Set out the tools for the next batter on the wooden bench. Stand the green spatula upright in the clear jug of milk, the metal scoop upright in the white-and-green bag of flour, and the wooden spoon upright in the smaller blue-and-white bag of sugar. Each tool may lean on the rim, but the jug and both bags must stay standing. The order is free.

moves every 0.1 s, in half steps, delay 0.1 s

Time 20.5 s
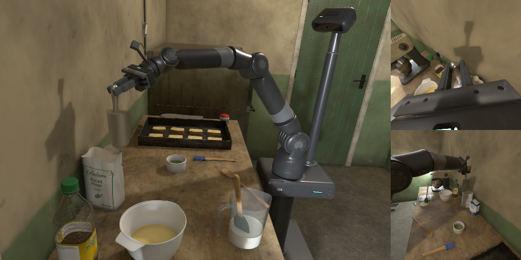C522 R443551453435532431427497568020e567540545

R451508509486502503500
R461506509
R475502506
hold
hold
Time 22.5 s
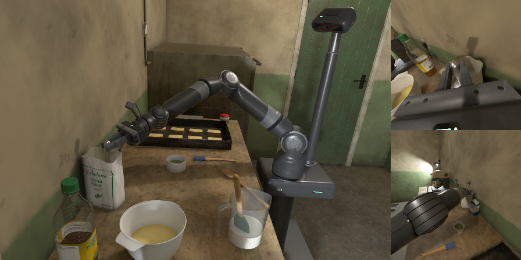C522 R434600456432524430428500570020e543565568

R502514502
R500506502500500500500
hold
hold
hold
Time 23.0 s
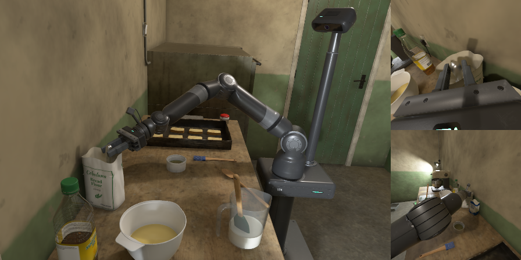C522 R434604456432524430428499570033e541568569

R500498500
hold
hold
hold
R513496513
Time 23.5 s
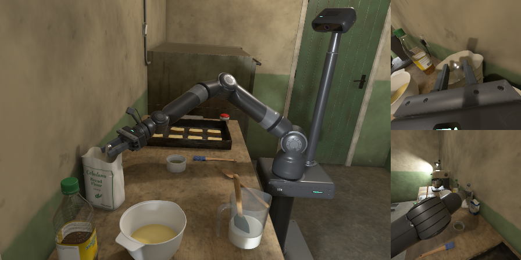C522 R434604456432524430428499570033e541568569

R528490528
R547484543504498500500
R561482546508496501500
R575486541518492497500
R582492530528486496510
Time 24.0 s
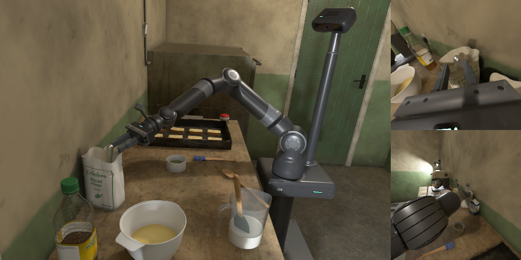C522 R443602464433526430427497569033e548561577

R585496520534482494500
R581504518536482495500
R584506510538482495500
R584510508538484495500
R586512506538484495500
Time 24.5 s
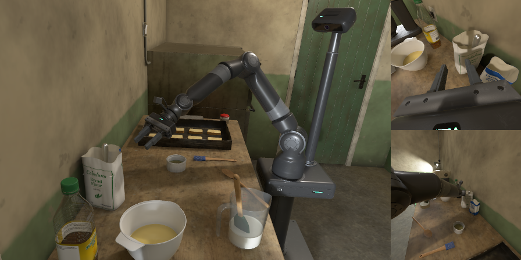C522 R463601470444547432419482555043e567541573

R586516506536482495500
R586518506536482495500
R588522506537482493500
R588524504538484495500
R588526506538484495500
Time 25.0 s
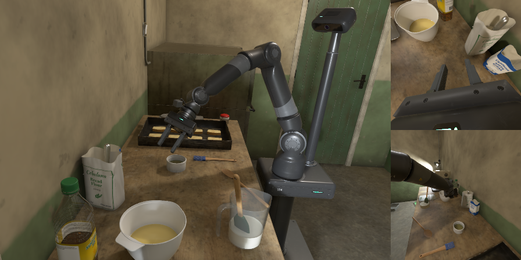C522 R488606471457571445410470532043e589527559

R588526506536482495500
R586528508537482493500
R586532506536484495500
R588532506536484495500
R586532508536484495500
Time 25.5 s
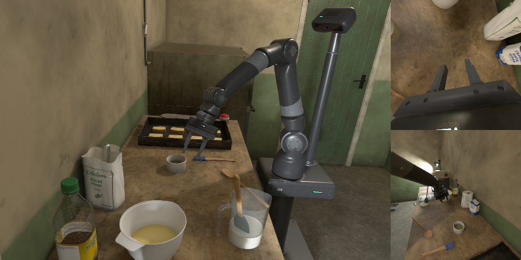C522 R508613473465586463406467511043e600523552

R586532510539482493500
R586532510539482493500
R584532510536484495500
R582532510536484495500
R582532510536484495500
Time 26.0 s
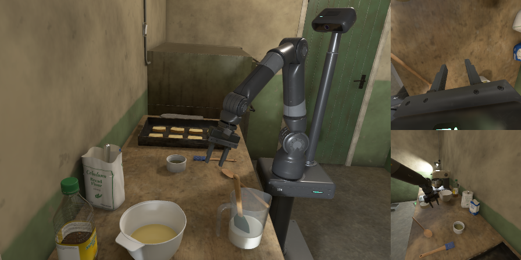C522 R529621475473596488405472487043e608522547

R580532510537482493500
R578532507537482493500
R574532509537484493500
R570532509534484494500
R562532508532484494500e461512477
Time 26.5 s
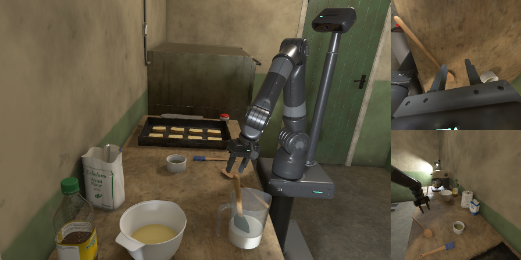C522 R551630478478596518408486464043e606523542

R558532508530486494500
R552534508525490494500
R550538507520492495500
R538540507512494497500
R528536506
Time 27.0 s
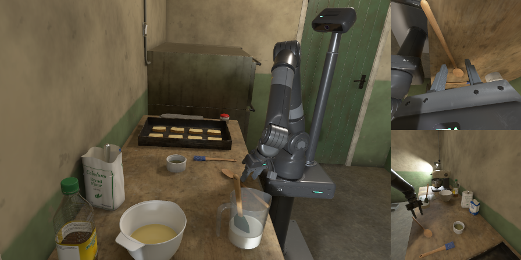C522 R564638480479591536412498453043e598525537

R514520503
R504508500500500500500
R500500500
hold
hold
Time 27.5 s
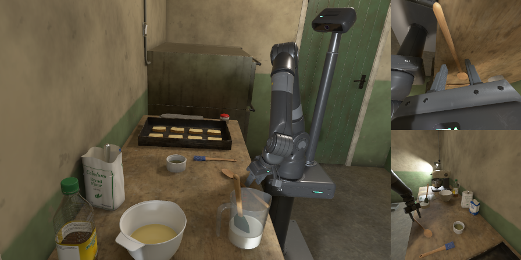C522 R567643481478590538412499452043e596526534

hold
R500516500
R498530502
R498538502
R498534504500502500483
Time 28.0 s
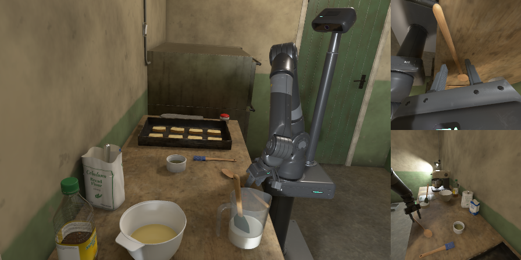C522 R567646481479590538412499452043e594527533

R500530504e473512490
R498522502
R500512500
hold
hold
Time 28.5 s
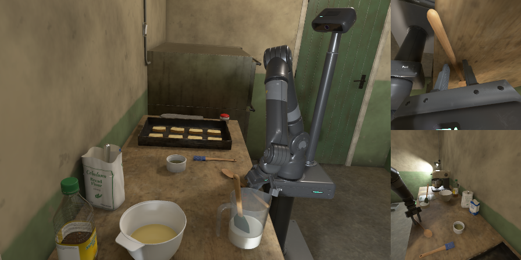C522 R567653481479590538412500453028e588530530

R498500500500500500473
hold
hold
hold
hold
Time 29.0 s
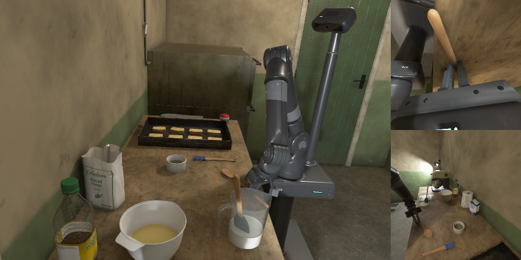C522 R567653481479590538412500453010e588530530

hold
R500480500
R498460500498500502500
R490440501494506504500
R478432502487512507500
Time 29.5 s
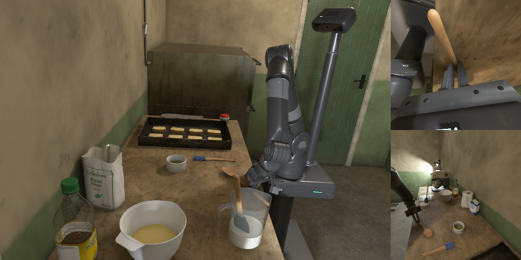C522 R566648481478590537412498453010e594527534

R468434502481518511500
R460442499477522514500
R454448501475524514500
R450450500473524516500
R446450502473524516500
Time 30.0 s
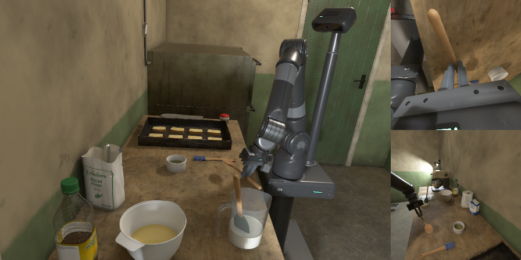C522 R558634481475593526406484469010e608522541

R444448502473526516500
R440446504473526514500
R436444504475526516500
R434442503475526516500
R434440503475526516500
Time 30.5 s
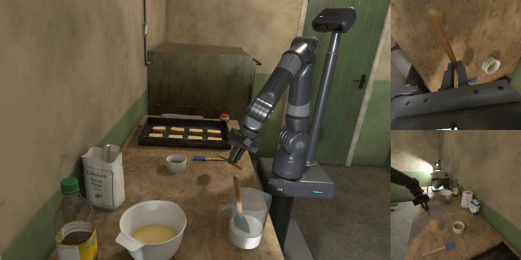C522 R542619482466594508406466499010e621520546

R431438505473526516500
R429436505475526516500
R427436507475526516500
R427436505475526516500
R427436505475526516500
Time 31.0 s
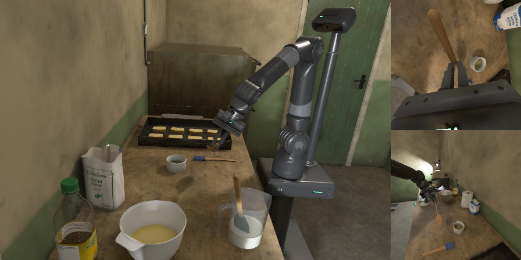C522 R526605483455589498413457526010e623520548

R427436507475526516500
R425438507475526516500
R425440507475526516500
R425442505475526516500
R425442507475526516500
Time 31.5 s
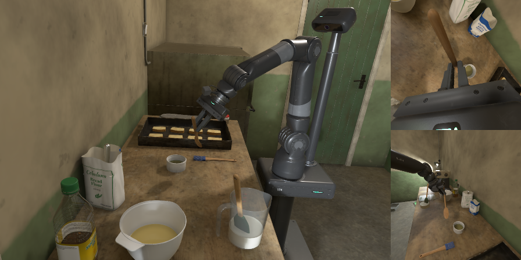C522 R507589485442581490429456554010e620520548

R425446507475526516500
R425450507475526516500
R425452505475526518500e462506505
R423458505475528518500
R423462509475528518500
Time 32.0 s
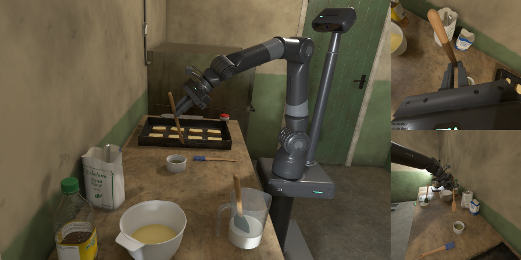C522 R488576486429570488450463578010e612521548

R425468505477526516500
R423472507477526516500
R423478507477526518500
R423484507475526518500
R423488507475526518500
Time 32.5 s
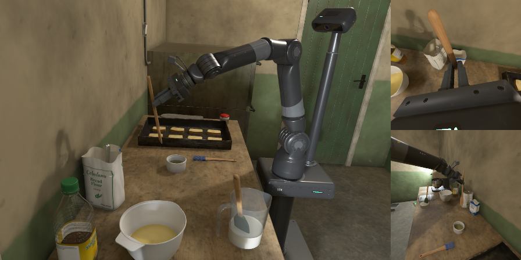C522 R468568488418556493475476594010e600524547

R421492507477528518500
R423494507477526518500
R423500509479524517500
R421502511481520515500e437532480
R425506507487516511500
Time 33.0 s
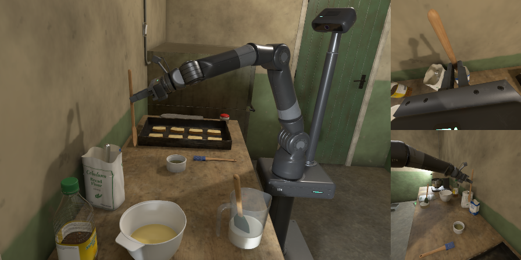C522 R448566490410543502500495600010e586529541

R431504507491510507500
R444502504
R453502507498502502500
R474500502
hold
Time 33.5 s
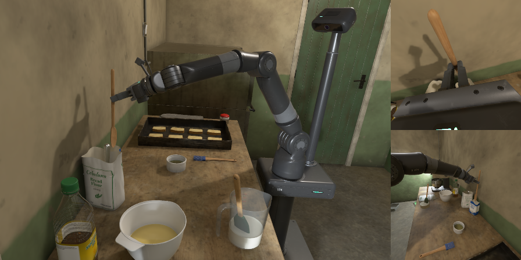C522 R432567491408538507508502600010e573537537

hold
hold
R500516502
R500534500
R502554500500500502500
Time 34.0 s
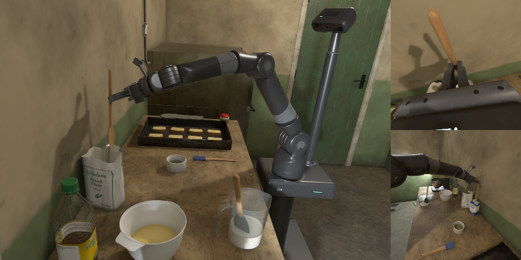C522 R431568491408538507508503600010e572537537

R504564498e498502494
R506578500500500504500e497504492
R508584503500500506500e495506488
R512584501499500508500
R512578501500500506500
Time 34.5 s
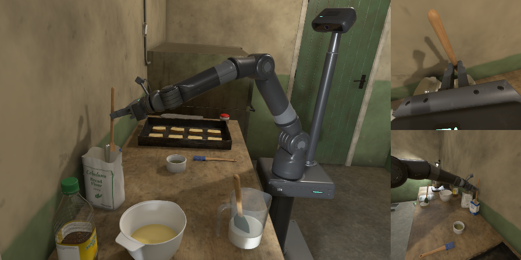C522 R432585491407535507508503600010e571538535

R512568501498500506500
R512558503
R512548503500500504500
R508540503
R504532500500500502500
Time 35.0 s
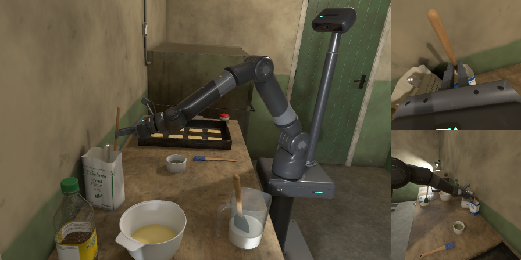C522 R435602492405531506508504600010e570540532

R502522502
R500512502
hold
hold
hold
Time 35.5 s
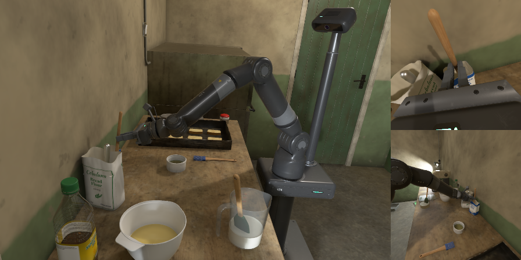C522 R435606492404529506508505600010e569541532

hold
hold
R500508500
hold
hold
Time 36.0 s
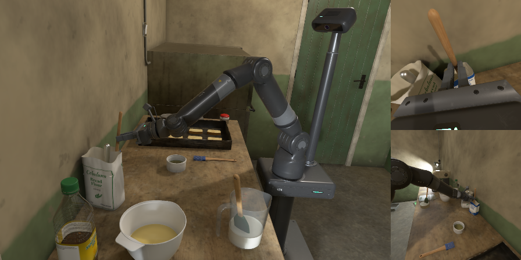C522 R435606492404529506508505600010e569541532

hold
R500500500500500500500
hold
hold
hold
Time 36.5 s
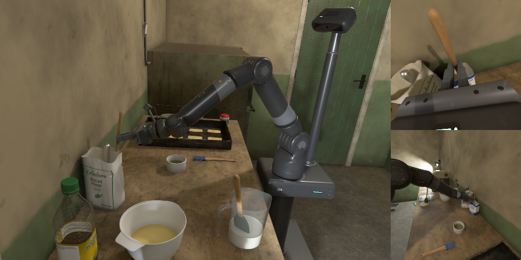C522 R436606492404528506508505600011e569541531

R500500500
hold
hold
hold
hold
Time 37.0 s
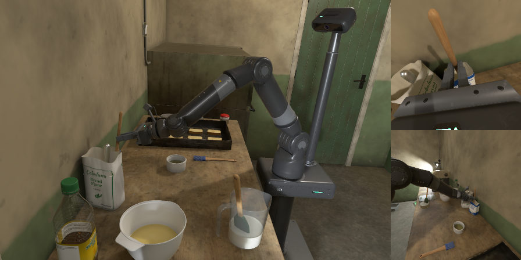C522 R436606492404528506508505600010e569541531

R500502500500500500529
R498506500500500498500
R498508502
hold
R500508502500500498500
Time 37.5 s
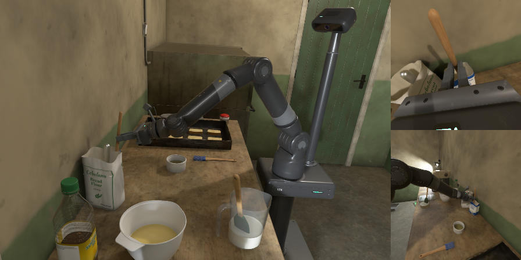C522 R435606492404529506508505600011e569541531

R498502500
hold
hold
hold
hold
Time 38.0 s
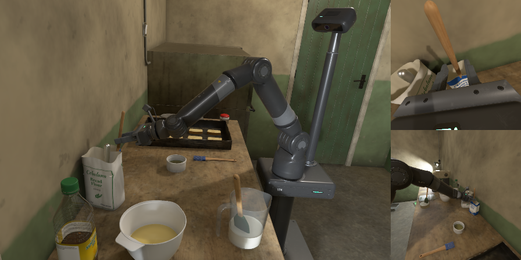C522 R435607492405530506508505600039e568541531

R512498499
R530494498
R550486496498498498500
R564480496499498492500
R570472497497494484540
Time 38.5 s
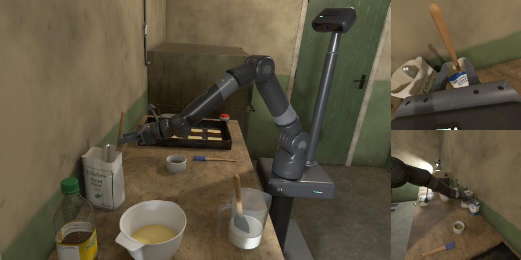C522 R441606491405530506508505600039e572538532

R570468499496492476500
R560464504494490472500
R550462503494490474500
R540464505496490478500
R534466502497492484500
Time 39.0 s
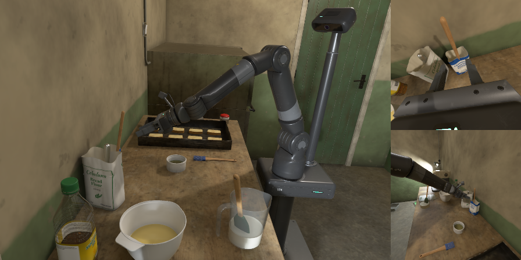C522 R457598492412547498502508600051e588529538

R522474502499496490500
R510488501
R502498502500500498500
hold
hold
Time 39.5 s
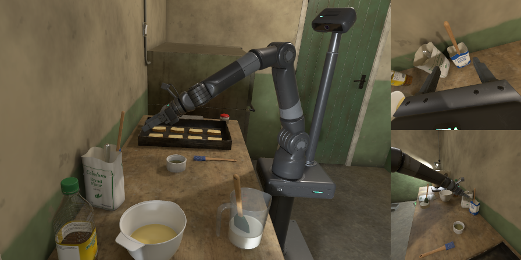C522 R462592492416554494499509600079e593526542

hold
hold
hold
hold
hold
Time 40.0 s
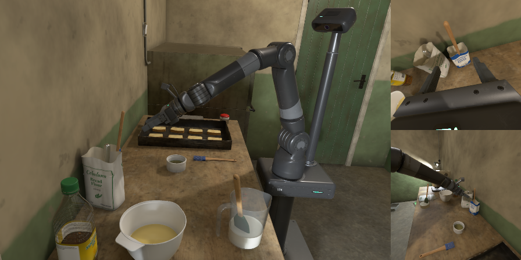C522 R462592492416554494499509600079e593526542

hold
hold
hold
hold
hold
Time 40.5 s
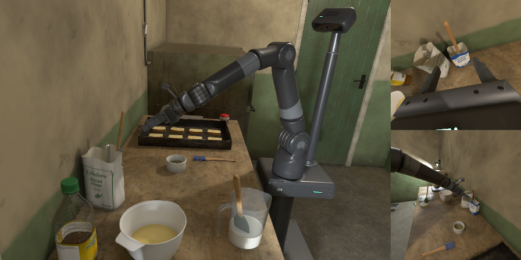C522 R462593492416554494499509600079e593526542

hold
hold
hold
hold
hold
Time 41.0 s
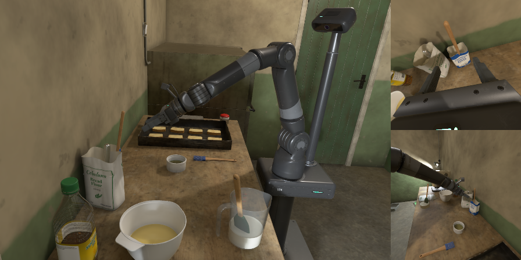C522 R462593492416554494499509600079e593526542

hold
hold
hold
hold
hold
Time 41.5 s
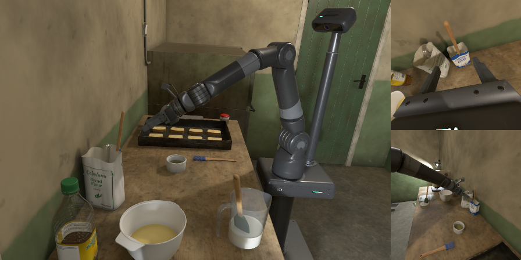C522 R462592492416554494499509600079e593526542

hold
hold
hold
hold
hold
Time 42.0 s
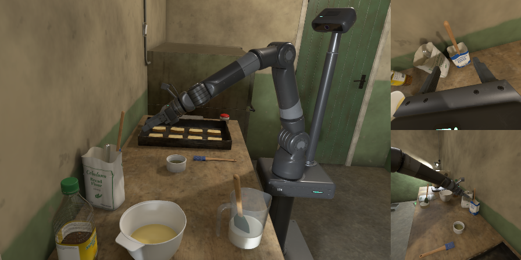C522 R462592492416554494499509600079e593526542

hold
hold
hold
hold
hold
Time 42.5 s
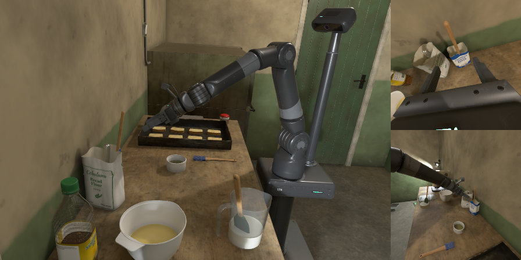C522 R462592492416554494499509600079e593526542

done
